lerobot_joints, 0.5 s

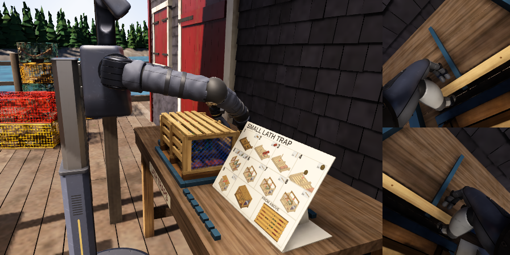R joints 81 22 -110 66 73 -51 53, 637 -131 58, -28 -1 -96, 96 3 -28, 40, tips 15 20 124, 24 74 125, 7 74 125, -10 40 66, -21 39 59. L joints 80 25 -108 69 70 -53 57, 630 144 57, -28 0 -96, -96 -2 28, 40, tips 15 -19 124, 23 -74 125, 6 -74 126, -10 -40 66, -22 -39 60. Torso joints 819. Base. Camera -2 -1225 545, 31 91 -27, 95 -32 2
{"right_j1.pos": 81.0, "right_j2.pos": 22.3, "right_j3.pos": -110.2, "right_j4.pos": 66.3, "right_j5.pos": 73.3, "right_j6.pos": -51.0, "right_j7.pos": 53.4, "right_grip.pos": 41, "right_thumb_x.pos": 14.7, "right_thumb_y.pos": 19.6, "right_thumb_z.pos": 124.0, "right_index_x.pos": 23.6, "right_index_y.pos": 74.2, "right_index_z.pos": 125.0, "right_middle_x.pos": 6.6, "right_middle_y.pos": 74.3, "right_middle_z.pos": 125.2, "right_ring_x.pos": -9.7, "right_ring_y.pos": 40.1, "right_ring_z.pos": 66.0, "right_little_x.pos": -21.3, "right_little_y.pos": 39.3, "right_little_z.pos": 59.3, "left_j1.pos": 80.1, "left_j2.pos": 24.7, "left_j3.pos": -108.4, "left_j4.pos": 68.8, "left_j5.pos": 70.3, "left_j6.pos": -52.9, "left_j7.pos": 56.9, "left_grip.pos": 42, "left_thumb_x.pos": 14.9, "left_thumb_y.pos": -19.0, "left_thumb_z.pos": 124.4, "left_index_x.pos": 23.4, "left_index_y.pos": -74.1, "left_index_z.pos": 125.0, "left_middle_x.pos": 6.0, "left_middle_y.pos": -74.4, "left_middle_z.pos": 125.5, "left_ring_x.pos": -9.7, "left_ring_y.pos": -39.9, "left_ring_z.pos": 66.3, "left_little_x.pos": -21.6, "left_little_y.pos": -38.8, "left_little_z.pos": 59.7, "t1.pos": 819.5, "forward.pos": 0.0, "left.pos": 0.0, "turn_left.pos": 0.0}

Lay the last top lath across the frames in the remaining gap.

{"right_j1.pos": 77.9, "right_j2.pos": 20.9, "right_j3.pos": -110.1, "right_j4.pos": 62.9, "right_j5.pos": 72.1, "right_j6.pos": -48.8, "right_j7.pos": 52.8, "right_grip.pos": 41, "right_thumb_x.pos": 14.7, "right_thumb_y.pos": 19.7, "right_thumb_z.pos": 124.0, "right_index_x.pos": 24.2, "right_index_y.pos": 75.0, "right_index_z.pos": 125.0, "right_middle_x.pos": 6.8, "right_middle_y.pos": 74.2, "right_middle_z.pos": 125.1, "right_ring_x.pos": -9.7, "right_ring_y.pos": 40.1, "right_ring_z.pos": 66.1, "right_little_x.pos": -20.8, "right_little_y.pos": 39.3, "right_little_z.pos": 58.8, "left_j1.pos": 77.2, "left_j2.pos": 23.4, "left_j3.pos": -108.5, "left_j4.pos": 65.9, "left_j5.pos": 68.9, "left_j6.pos": -50.7, "left_j7.pos": 56.7, "left_grip.pos": 42, "left_thumb_x.pos": 14.8, "left_thumb_y.pos": -19.1, "left_thumb_z.pos": 124.7, "left_index_x.pos": 23.9, "left_index_y.pos": -74.4, "left_index_z.pos": 125.4, "left_middle_x.pos": 6.0, "left_middle_y.pos": -74.6, "left_middle_z.pos": 125.6, "left_ring_x.pos": -9.7, "left_ring_y.pos": -40.0, "left_ring_z.pos": 66.3, "left_little_x.pos": -21.3, "left_little_y.pos": -39.2, "left_little_z.pos": 59.4, "t1.pos": 819.5, "forward.pos": 0.1, "left.pos": 0.0, "turn_left.pos": 0.0}
